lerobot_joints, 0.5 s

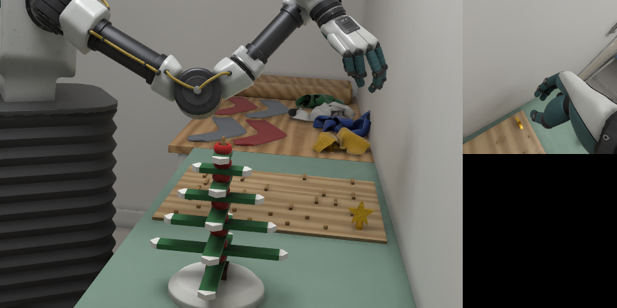R joints 54 31 85 -8 -107 69, 552 -531 321, 34 2 -94, 7 -100 0, 28, tips 15 26 124, 23 68 125, 6 68 125, -10 40 66, -22 39 59. Torso joints 304. Base. Camera -222 -1560 513, 41 87 -27, 91 -41 5
{"j1.pos": 54.2, "j2.pos": 31.0, "j3.pos": 85.5, "j4.pos": -7.9, "j5.pos": -107.5, "j6.pos": 68.7, "grip.pos": 29, "thumb_x.pos": 14.7, "thumb_y.pos": 25.5, "thumb_z.pos": 124.2, "index_x.pos": 23.5, "index_y.pos": 68.4, "index_z.pos": 125.4, "middle_x.pos": 6.1, "middle_y.pos": 68.1, "middle_z.pos": 125.2, "ring_x.pos": -10.1, "ring_y.pos": 40.4, "ring_z.pos": 65.8, "little_x.pos": -21.5, "little_y.pos": 39.4, "little_z.pos": 59.3, "t1.pos": 304.3, "forward.pos": 0.0, "left.pos": 0.0, "turn_left.pos": 0.0}

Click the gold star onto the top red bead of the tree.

{"j1.pos": 51.1, "j2.pos": 28.8, "j3.pos": 83.7, "j4.pos": -12.3, "j5.pos": -106.0, "j6.pos": 75.0, "grip.pos": 29, "thumb_x.pos": 14.7, "thumb_y.pos": 25.4, "thumb_z.pos": 124.8, "index_x.pos": 23.5, "index_y.pos": 68.6, "index_z.pos": 125.5, "middle_x.pos": 6.1, "middle_y.pos": 68.2, "middle_z.pos": 125.3, "ring_x.pos": -10.2, "ring_y.pos": 40.4, "ring_z.pos": 66.0, "little_x.pos": -21.2, "little_y.pos": 39.4, "little_z.pos": 59.3, "t1.pos": 304.3, "forward.pos": -0.2, "left.pos": -0.1, "turn_left.pos": 0.0}
